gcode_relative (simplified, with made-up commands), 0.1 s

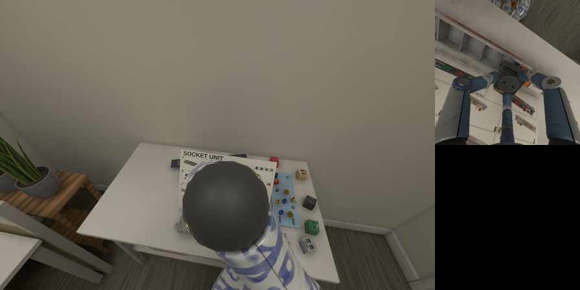R 312 228 111, 5 0 -100, 0 100 0, 41, tips 0 -26 146, 26 14 146, -27 15 146. Base. Camera 21 165 812, 72 12 -69, 16 -99 0

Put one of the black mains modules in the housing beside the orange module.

G91 G1 X0.0 Y0.1 Z-5.5 A0.0 B0.0 C0.0 S25.9
